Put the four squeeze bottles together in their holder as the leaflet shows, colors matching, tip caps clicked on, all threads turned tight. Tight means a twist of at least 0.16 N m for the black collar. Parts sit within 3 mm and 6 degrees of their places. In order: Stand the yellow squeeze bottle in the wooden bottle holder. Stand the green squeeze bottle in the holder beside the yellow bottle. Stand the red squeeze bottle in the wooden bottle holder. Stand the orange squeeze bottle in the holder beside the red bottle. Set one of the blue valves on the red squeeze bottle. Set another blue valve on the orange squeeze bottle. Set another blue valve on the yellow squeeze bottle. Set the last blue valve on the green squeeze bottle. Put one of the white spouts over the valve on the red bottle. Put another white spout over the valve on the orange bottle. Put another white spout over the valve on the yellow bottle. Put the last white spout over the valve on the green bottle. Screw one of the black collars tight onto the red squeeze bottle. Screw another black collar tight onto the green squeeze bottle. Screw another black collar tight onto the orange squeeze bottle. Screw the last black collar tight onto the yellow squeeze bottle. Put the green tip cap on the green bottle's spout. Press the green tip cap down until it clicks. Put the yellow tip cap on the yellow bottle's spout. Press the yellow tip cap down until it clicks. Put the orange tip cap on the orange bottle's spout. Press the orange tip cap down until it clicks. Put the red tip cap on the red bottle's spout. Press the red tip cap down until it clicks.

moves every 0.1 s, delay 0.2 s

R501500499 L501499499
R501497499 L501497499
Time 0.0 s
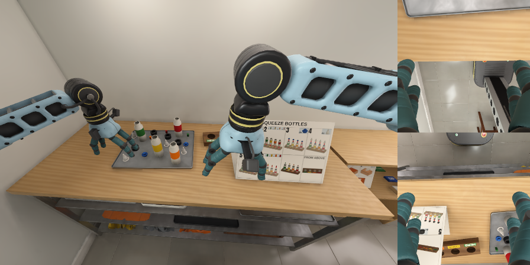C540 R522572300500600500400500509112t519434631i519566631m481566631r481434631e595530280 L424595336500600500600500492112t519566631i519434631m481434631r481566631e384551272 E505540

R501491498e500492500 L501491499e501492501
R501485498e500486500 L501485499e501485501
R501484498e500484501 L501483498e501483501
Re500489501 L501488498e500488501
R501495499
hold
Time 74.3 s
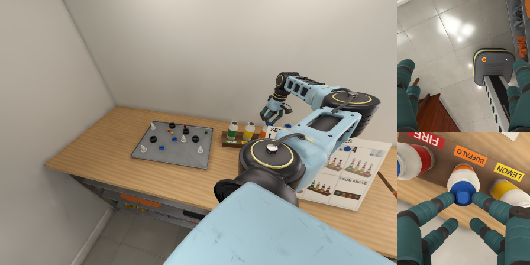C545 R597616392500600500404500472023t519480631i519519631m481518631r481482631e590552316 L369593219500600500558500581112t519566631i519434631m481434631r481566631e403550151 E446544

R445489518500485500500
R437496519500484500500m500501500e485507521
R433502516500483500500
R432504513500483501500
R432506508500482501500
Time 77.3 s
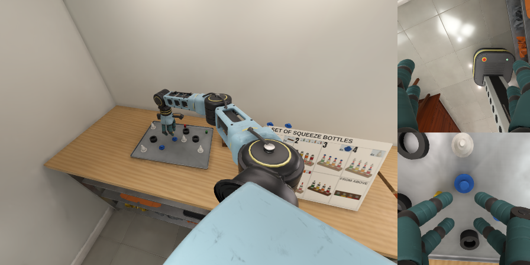C545 R460640393500600500493500400025t519480632i519521631m481520631r481480631e520570346 L370593219500600500558500581112t519566631i519434631m481434631r481566631e404550151 E446544

R501505499
R501513499
R501522499
R501528499
R501527499
R501522499
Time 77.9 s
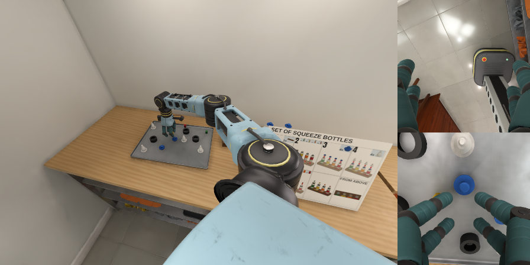C545 R460645393500600500492500400025t519480632i519521631m481520631r481480631e518572346 L370593219500600500558500581112t519566631i519434631m481434631r481566631e404550151 E446544

R501513499
hold
hold
hold
Rt500506500i500494500m500495500r500506500
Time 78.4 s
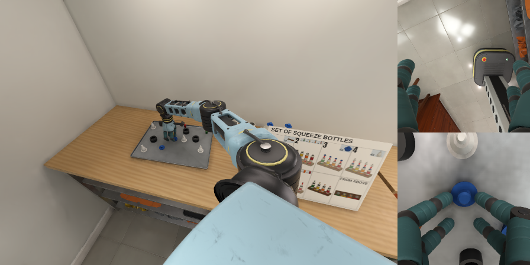C545 R460652392500600500492500400025t519480632i519521631m481520631r481480631e516575344 L370593219500600500558500581112t519566631i519434631m481434631r481566631e404550151 E446544

hold
Rt500506500i500494500m500495500
Rt500507499i500493499m500495500r500506500
Rt500504500i500497500m500495500r500506500
Rt500501499i500499499m500495500
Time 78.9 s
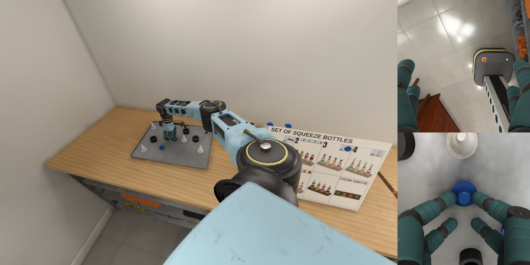C545 R460652393500600500492500400015t519485632i519516632m481516631r481485631e516575345 L370593219500600500558500581112t519566631i519434631m481434631r481566631e404550151 E446544

Ri500498499m500495500r500506500
Rm500495500r500506500
Rm500495500r500506500
Ri500499500m500495500
Rt500502499i500496499m500498499r500503498
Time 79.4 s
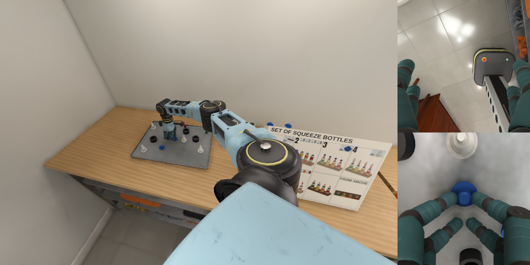C545 R460652393500600500492500400015t519485631i519516631m481509631r481493631e516575344 L370593219500600500558500581112t519566631i519434631m481434631r481566631e404550151 E446544

Rt500506498i500491497m500493496r500508496
Rt500510496i500485494m500488493r500513492
Rt500511496i500484493m500486493r500514492
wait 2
R502498499
R502491499
R503481499
R512467497500503500500
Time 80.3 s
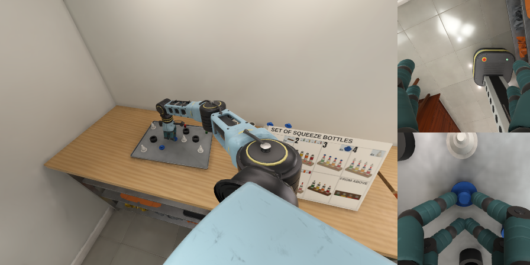C545 R460652392500600500492500400015t519485631i519516631m481507630r481496630e516575345 L370593219500600500558500581112t519566631i519434631m481434631r481566631e404550151 E446544

R524458494500506500500
R539455491500510500500e552477510
R550458489499513500500e560476505
R557461487499514500500
R559464487499515500500
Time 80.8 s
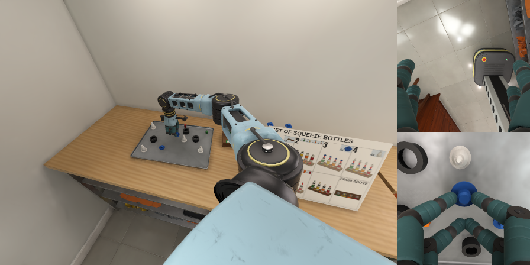C545 R468637391500600501485501401015t519485631i519516631m481507630r481496630e534567348 L370593219500600500558500581112t519566631i519434631m481434631r481566631e404550151 E446544

R560466487499516500500
R561468488498516500500
R562469489498516500500
R564471491499516499500
R565474493499517499500
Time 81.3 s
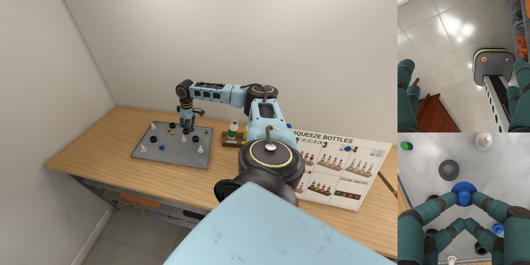C545 R492623386499600501463501407015t519485631i519516631m481507630r481496630e560559343 L370593219500600500558500581112t519566631i519434631m481434631r481566631e404550151 E446544

R566477495499518499500
R567480498499518500500
R567482501499518500500
R568486504499518500500e531495471
R568489507499518499500
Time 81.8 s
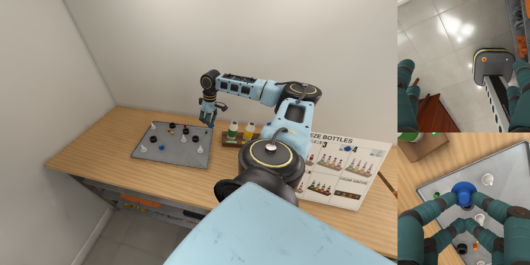C545 R520613384499600501441500419015t519485631i519516631m481507630r481496630e578554331 L370593219500600500558500581112t519566631i519434631m481434631r481566631e403550151 E446544

R568494509499518499500
R568497511500518499500
R568499513500518500500
R567499514500517500500
R564501514500517499500
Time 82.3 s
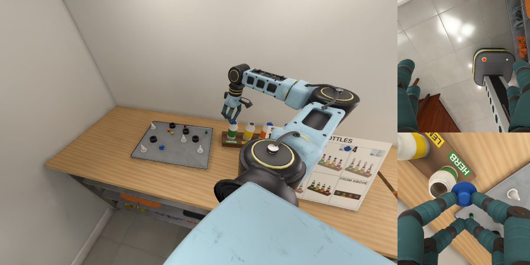C545 R548609388499600500422499437015t519485631i519516631m481507630r481496630e587552321 L369593219500600500558500581112t519566631i519434631m481434631r481566631e403550151 E446544

R558505512500515499500
R542511508501511499500
R525515504501506499500
R511512501
hold
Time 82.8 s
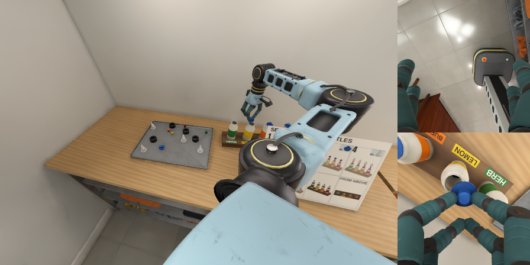C545 R572612393499600499411499455015t519485631i519516631m481507630r481496630e588552319 L369593219500600500558500581112t519566631i519434631m481434631r481566631e403550151 E446544

hold
hold
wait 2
R500500499
R499502499
R499503499
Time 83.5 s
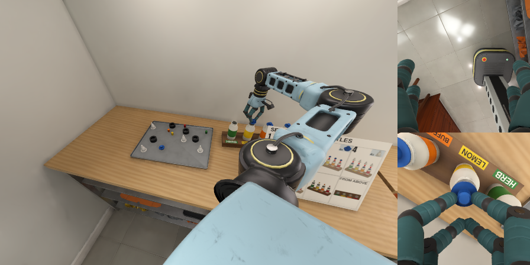C545 R573614394500600500410500456015t519485631i519516631m481507630r481496630e589552319 L369593219500600500558500581112t519566631i519434631m481434631r481566631e403550151 E446544

R499505499
R500505499
R500505499
R500505499
R500505499
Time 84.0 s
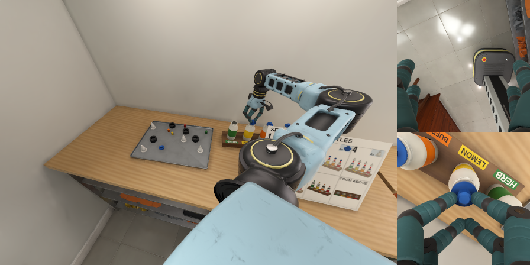C545 R573616394500600500410500456015t519485631i519516631m481507630r481496630e588552319 L369593219500600500558500581112t519566631i519434631m481434631r481566631e403550151 E446544

R500505498
hold
hold
R501499499
hold
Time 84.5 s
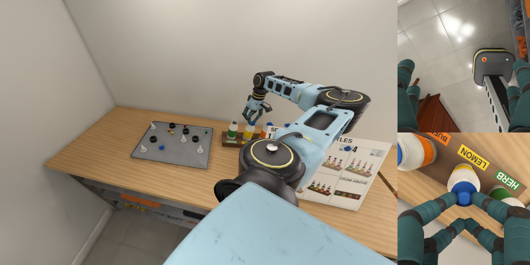C545 R573618394500600500410500456015t519485631i519516631m481507630r481496630e588552319 L369593219500600500558500581112t519566631i519434631m481434631r481566631e403550151 E446544

hold
hold
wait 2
R500499499500501500500t500510496i500484494m500488494r500512494
Rt500505498i500490496m500496497r500504497
Rt500498499i500499499m500507500r500491500
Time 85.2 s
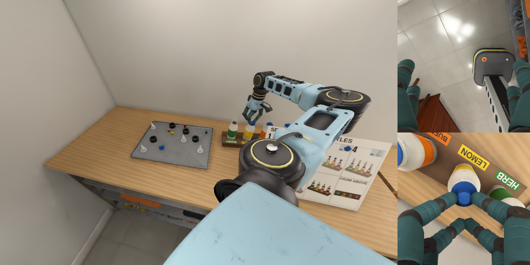C545 R573618394500600500410500456015t519485631i519516631m481507630r481496630e588552319 L369593219500600500558500581112t519566631i519434631m481434631r481566631e403550151 E446544

R500498499t500495500i500504500m500513501r500484501
R499490498t500494500i500505500m500513501
R495481498
R479476496t500498500
R461478494
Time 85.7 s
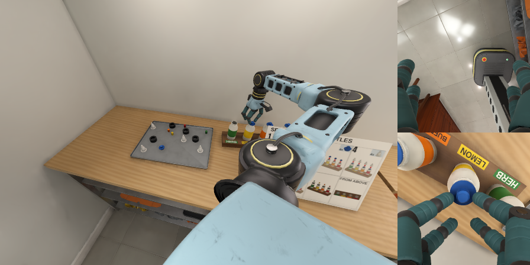C545 R572616394500600500410500457024t519479631i519520631m481519631r481481631e588552319 L369593219500600500558500581112t519566631i519434631m481434631r481566631e403550151 E446544

R444488492
R435499492
R431507491
R431512491
R432514491
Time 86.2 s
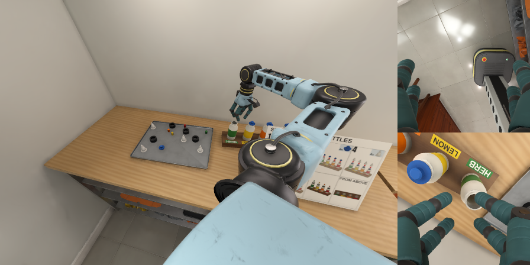C545 R550612391500600500410500457026t519479631i519521631m481521631r481480631e585552323 L369593219500600500558500581112t519566631i519434631m481434631r481566631e403550152 E446544

R432514491
R432514491
R431514491
R431514491
R431514491
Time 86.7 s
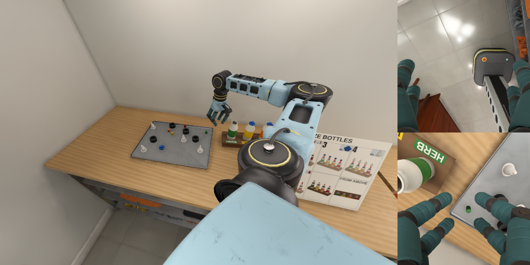C545 R521618388500600500410500457026t519479631i519521631m481521631r481480631e575555334 L370593219500600500558500581112t519566631i519434631m481434631r481566631e403550151 E446544

R432515491
R432515491
R432514491
R431514491e446512517
R431514491e444510513
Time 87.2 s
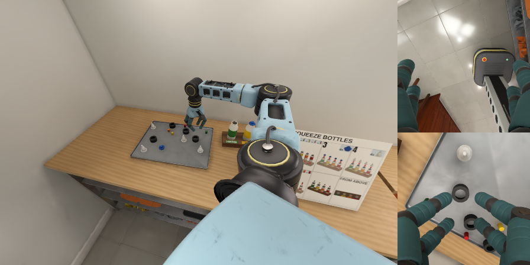C545 R492624385500600499410500457026t519479631i519521631m481521631r481480631e556561344 L370593219500600500558500581112t519566631i519434631m481434631r481566631e403550151 E446544

R431514491
R432514491
R433514491
R436515492
R441517492
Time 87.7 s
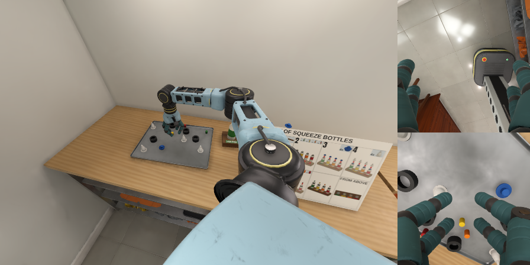C545 R463631382500600499410500457026t519479631i519521631m481521631r481480631e531566348 L370593219500600500558500581112t519566631i519434631m481434631r481566631e404550151 E446544

R458520494
R476520497
R492515499
hold
hold
